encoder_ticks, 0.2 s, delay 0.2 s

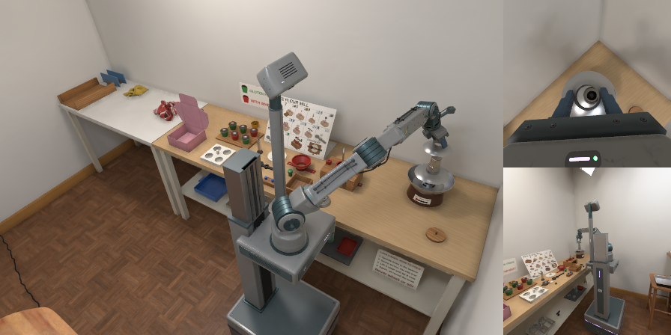R joints -46 52 45 49 -49 60 -149, 427 678 1114, 32 42 -85, 78 -63 -1, 51. Torso joints 518. Base. Camera 561 -749 2069, -51 58 -64, 80 59 -10
1527,2641,2559,2608,1487,2734,357,51,518,0,0,2048

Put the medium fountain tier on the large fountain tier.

1548,2656,2536,2682,1469,2654,392,41,518,0,0,2048
